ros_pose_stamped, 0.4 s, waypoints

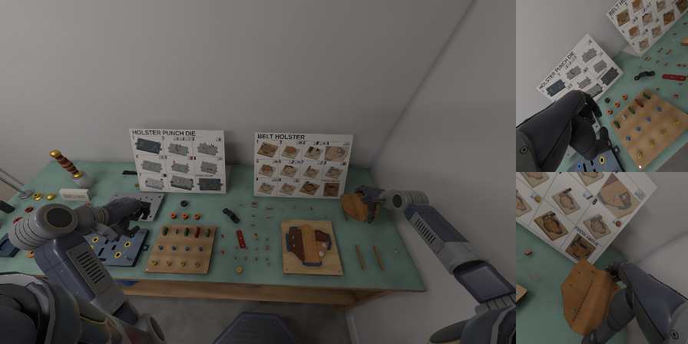R 561 -405 84, 0 0 -100, 100 2 0, 96, tips 15 -25 115, 21 112 120, 4 108 124, -13 106 121, -28 105 102. L 363 368 229, 0 0 -100, -98 19 0, 11, tips 17 -29 106, 17 -65 108, 6 -44 74, -10 -40 66, -22 -39 59. Base. Head 3 48. Camera 112 3 768, 67 4 -74, 5 -100 0
right_pose: {position: {x: 0.5609, y: -0.4045, z: 0.0843}, orientation: {x: 0.700, y: 0.714, z: 0.002, w: 0.000}}
right_gripper: {position: 0.0960}
right_thumb: {thumb_x: 0.0148, thumb_y: -0.0254, thumb_z: 0.1151}
right_index: {index_x: 0.0211, index_y: 0.1122, index_z: 0.1196}
right_middle: {middle_x: 0.0043, middle_y: 0.1078, middle_z: 0.1242}
right_ring: {ring_x: -0.0127, ring_y: 0.1059, ring_z: 0.1213}
right_little: {little_x: -0.0284, little_y: 0.1045, little_z: 0.1021}
left_pose: {position: {x: 0.3634, y: 0.3678, z: 0.2294}, orientation: {x: 0.637, y: -0.771, z: 0.002, w: 0.000}}
left_gripper: {position: 0.0108}
left_thumb: {thumb_x: 0.0170, thumb_y: -0.0286, thumb_z: 0.1064}
left_index: {index_x: 0.0174, index_y: -0.0654, index_z: 0.1079}
left_middle: {middle_x: 0.0063, middle_y: -0.0436, middle_z: 0.0737}
left_ring: {ring_x: -0.0101, ring_y: -0.0400, ring_z: 0.0659}
left_little: {little_x: -0.0216, little_y: -0.0393, little_z: 0.0593}
base: {forward: 0.0000, left: 0.0000, turn_left: 0.000}
head: {pan: 0.052, tilt: 0.838}

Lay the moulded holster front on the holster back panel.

right_pose: {position: {x: 0.5219, y: -0.3461, z: 0.0838}, orientation: {x: 0.700, y: 0.714, z: -0.003, w: 0.000}}
right_thumb: {thumb_x: 0.0130, thumb_y: -0.0238, thumb_z: 0.1156}
right_index: {index_x: 0.0209, index_y: 0.1082, index_z: 0.1211}
right_middle: {middle_x: 0.0042, middle_y: 0.0998, middle_z: 0.1253}
right_ring: {ring_x: -0.0118, ring_y: 0.1051, ring_z: 0.1215}
right_little: {little_x: -0.0282, little_y: 0.1046, little_z: 0.1024}
left_pose: {position: {x: 0.3632, y: 0.3678, z: 0.2294}, orientation: {x: 0.637, y: -0.771, z: 0.003, w: 0.000}}
left_gripper: {position: 0.0109}
left_index: {index_x: 0.0174, index_y: -0.0653, index_z: 0.1079}
left_middle: {middle_x: 0.0063, middle_y: -0.0437, middle_z: 0.0736}
left_ring: {ring_x: -0.0101, ring_y: -0.0407, ring_z: 0.0651}
left_little: {little_x: -0.0211, little_y: -0.0394, little_z: 0.0591}
base: {forward: 0.0000, left: -0.0002, turn_left: 0.000}
head: {pan: 0.054, tilt: 0.838}
